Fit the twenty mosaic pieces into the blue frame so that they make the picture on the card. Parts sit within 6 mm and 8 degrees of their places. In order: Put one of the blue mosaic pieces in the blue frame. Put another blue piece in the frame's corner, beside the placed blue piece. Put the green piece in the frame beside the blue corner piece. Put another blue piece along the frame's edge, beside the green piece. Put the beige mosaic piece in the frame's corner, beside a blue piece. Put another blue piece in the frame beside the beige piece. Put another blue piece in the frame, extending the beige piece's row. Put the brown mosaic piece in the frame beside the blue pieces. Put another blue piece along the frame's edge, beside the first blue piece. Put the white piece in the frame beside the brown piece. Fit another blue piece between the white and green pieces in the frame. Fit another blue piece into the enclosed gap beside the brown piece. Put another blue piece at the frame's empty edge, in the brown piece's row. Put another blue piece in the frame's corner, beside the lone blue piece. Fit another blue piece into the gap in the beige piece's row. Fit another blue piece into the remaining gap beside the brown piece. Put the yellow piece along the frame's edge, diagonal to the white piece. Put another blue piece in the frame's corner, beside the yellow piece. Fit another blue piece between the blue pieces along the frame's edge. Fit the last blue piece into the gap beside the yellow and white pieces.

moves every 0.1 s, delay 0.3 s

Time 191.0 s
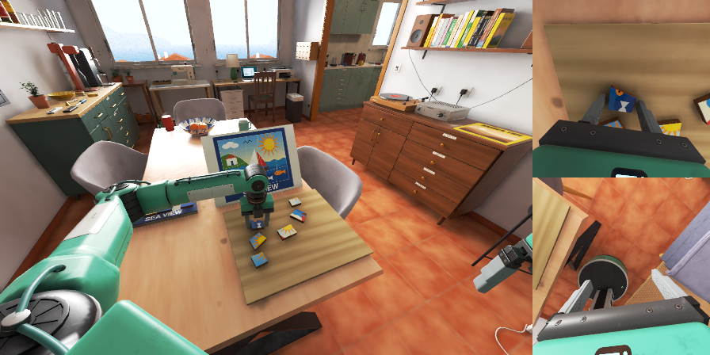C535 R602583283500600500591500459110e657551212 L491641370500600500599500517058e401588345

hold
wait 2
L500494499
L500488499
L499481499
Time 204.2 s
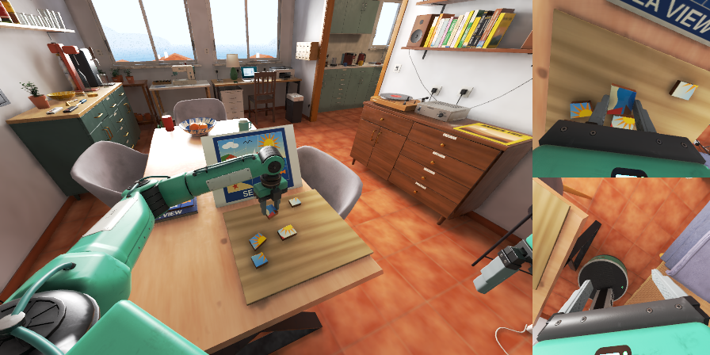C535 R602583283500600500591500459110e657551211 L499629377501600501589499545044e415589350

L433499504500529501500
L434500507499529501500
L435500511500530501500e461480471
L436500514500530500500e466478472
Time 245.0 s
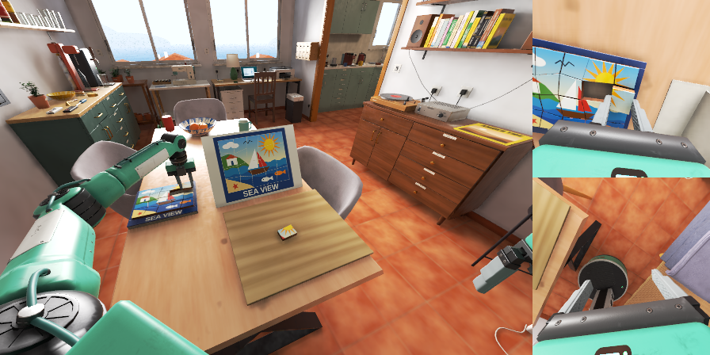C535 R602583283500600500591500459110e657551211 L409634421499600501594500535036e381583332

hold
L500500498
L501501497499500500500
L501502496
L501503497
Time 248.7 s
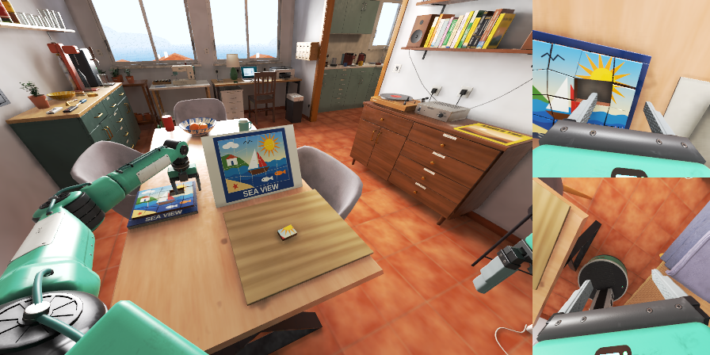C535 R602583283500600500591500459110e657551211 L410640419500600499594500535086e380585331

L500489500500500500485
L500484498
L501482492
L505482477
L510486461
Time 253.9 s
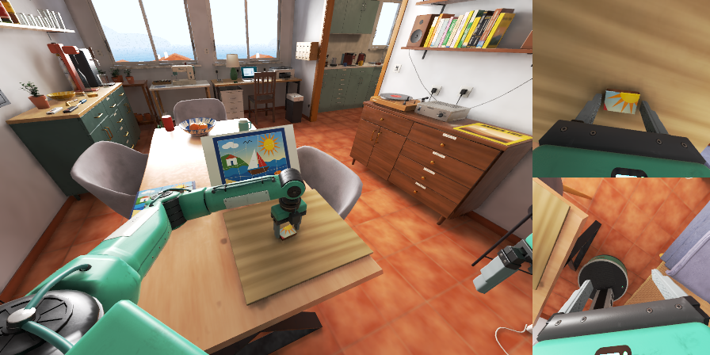C535 R602583283500600500591500459110e657551211 L518640362501600499590500544071e426599349

L500500500
hold
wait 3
L499494499
L499488499
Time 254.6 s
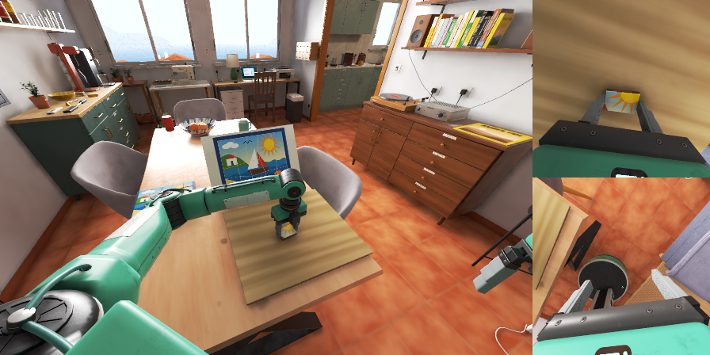C535 R602583283500600500591500459110e657551212 L518640362500600500590500543059e427599349

L499481500
L498478499e500483506
L490480498e491478506
L479484497e480483502
L460491495e463491494
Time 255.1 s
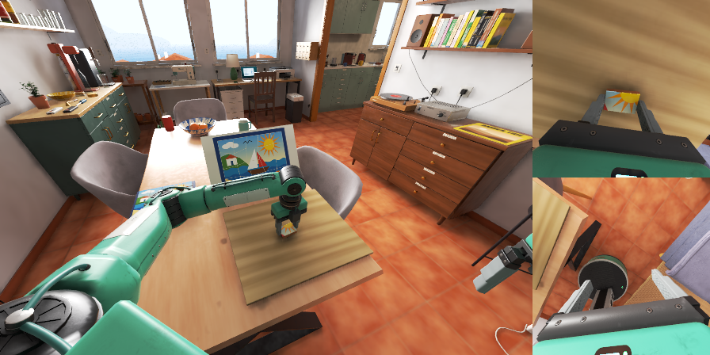C535 R602583283500600500591500459110e657551211 L518636362500600500590500544059e427597350

L444495495499501500500e449491487
L434498497
L431499499500501501500
L432500503500502501500
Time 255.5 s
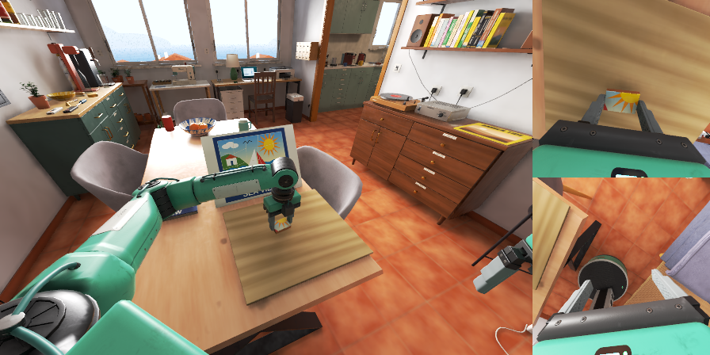C535 R602584283500600500591500459110e656551211 L509629361501600500590499544059e417590350

L432499507
L433499512
L434499516500501500500
L436499521
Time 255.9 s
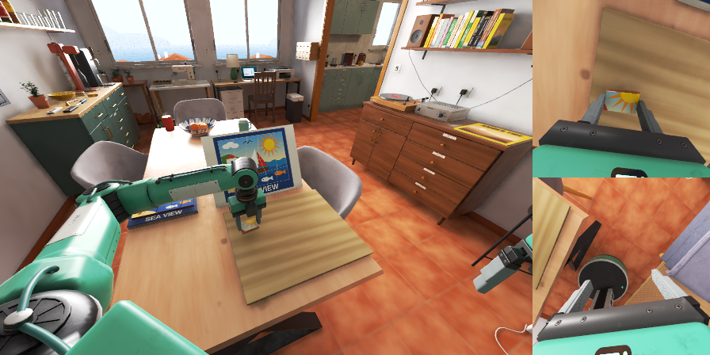C535 R602583283500600500591500459110e657551211 L481629361500600500591500542059e391585339

L438499525500501501500
L440500530500501501500
L442500534
L445501538501502500500
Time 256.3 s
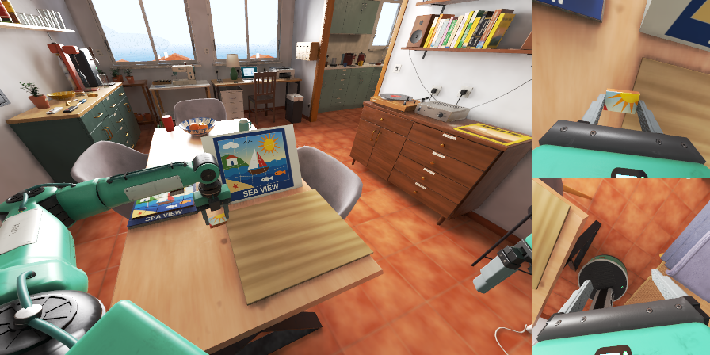C535 R602583283500600500591500459110e657551212 L453629368501600500592499540059e370576324

L448502541
L451503545500501501500
L455504548500501501500
L459505549501501500500
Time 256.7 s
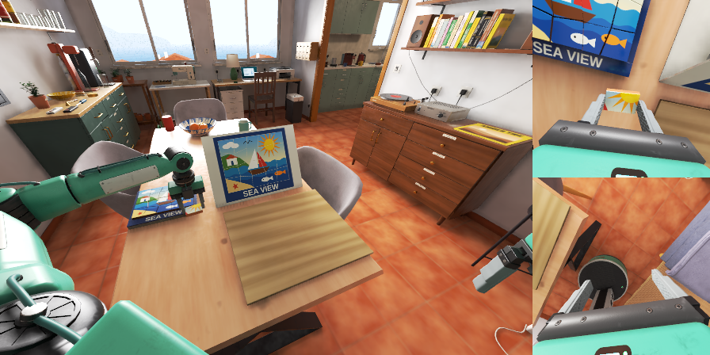C535 R602583284500600500591500459110e657551212 L427630383500600500592500538059e363570316

L464504547501501500500
L472503539e520508522
L481502531
L490500519501501501500
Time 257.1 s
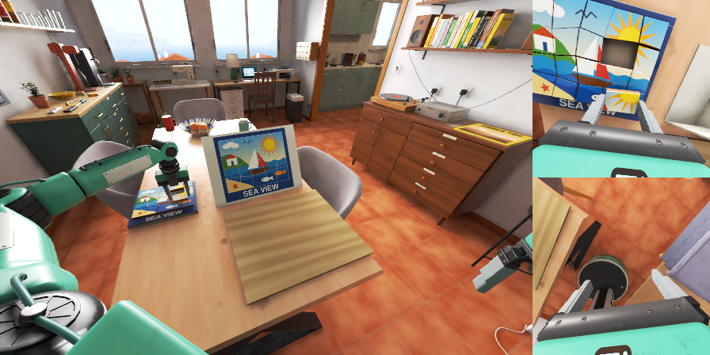C535 R602583283500600500591500459110e657551211 L405632406501600500593500537059e368574322

L497499508
L500498502
hold
hold
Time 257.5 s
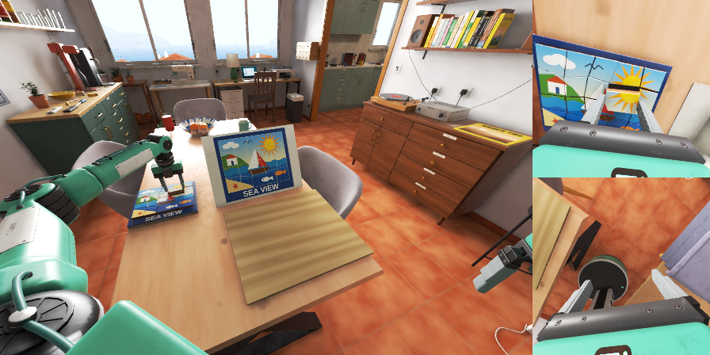C535 R602583283501600500591500459110e657551211 L397634417500600500593500536059e373576327

hold
L501499499
hold
L502498499
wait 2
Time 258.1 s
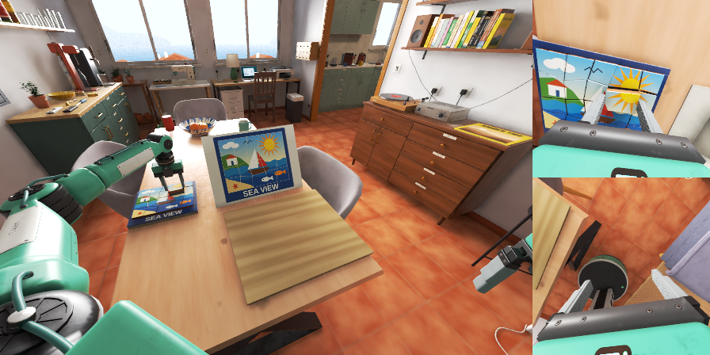C535 R602583283501600500591500459110e657551211 L397634418500600500593500536059e373576327

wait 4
L501499498
L500501497
L500502497
L500503498
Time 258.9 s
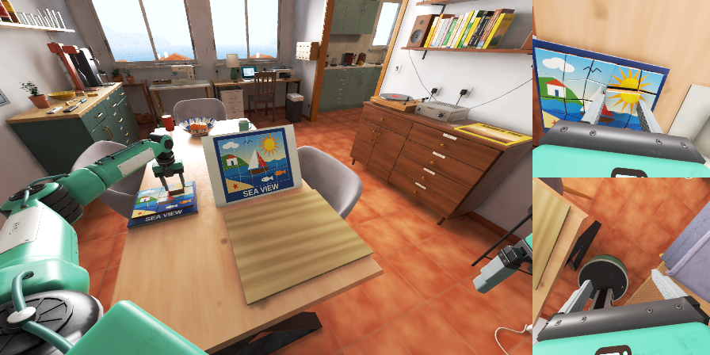C535 R602583283500600500591500459110e657551211 L397634418500600500593500536059e373576327

L500503499
L500503499
L501503499
L501503499
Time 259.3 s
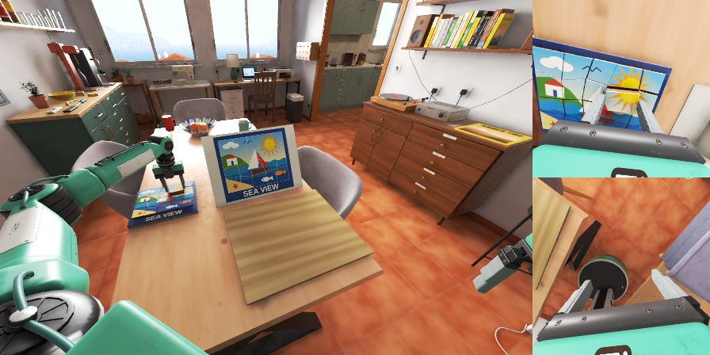C535 R602583283500600500591500459110e657551211 L397635417500600500593500536059e373576327

L500502499
L500502499
L500503499
L501504499
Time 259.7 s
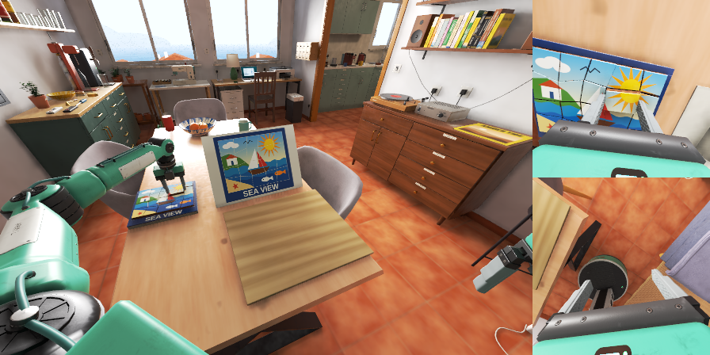C535 R602583283500600500591500459110e657551211 L397637417500600500593500536059e373577327

hold
L500498499
hold
hold
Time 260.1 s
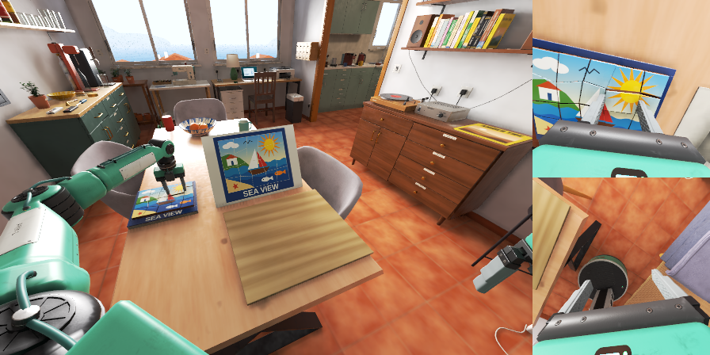C535 R602583283500600500591500459110e657551212 L397638418500600501593500535059e373577327

hold
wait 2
L501499499500500500510
L501499499500499500507
hold
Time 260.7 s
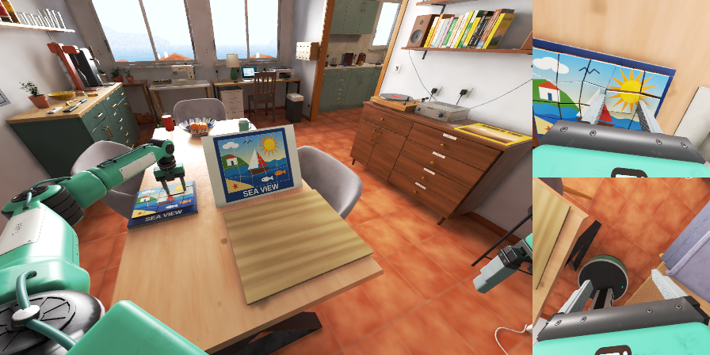C535 R602583283500600500591500459110e657551211 L397638418500600500593500536059e374577327

hold
hold
hold
L500495498
